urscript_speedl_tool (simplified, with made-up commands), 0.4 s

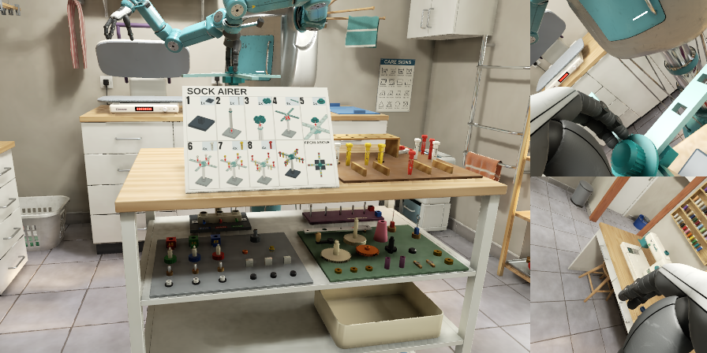R -658 -103 1927, 0 100 0, -59 0 -81, 96, tips 15 -12 123, 21 106 124, 4 106 125. L -113 16 1474, 0 100 0, 27 0 -96, 48, tips 16 -15 124, 24 -78 125, 6 -78 125. Base. Camera 1208, 1 27 96, 100 -2 0

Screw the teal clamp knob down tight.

right: speedl(in_tool([0.000, 0.000, 0.000, 0.00, 0.00, 0.00]), a=5)
right: rq_move(0)
right: set_thumb([0.000, 0.000, 0.000])
right: set_index([0.000, 0.000, 0.000])
right: set_middle([0.000, 0.000, 0.000])
left: speedl(in_tool([-0.001, 0.000, 0.000, 0.00, 0.01, -1.90]), a=5)
left: rq_move(128)
left: set_thumb([0.000, 0.000, 0.000])
left: set_index([0.000, 0.000, 0.000])
left: set_middle([0.000, 0.000, 0.000])
set_base([0.000, 0.000, 0.000])
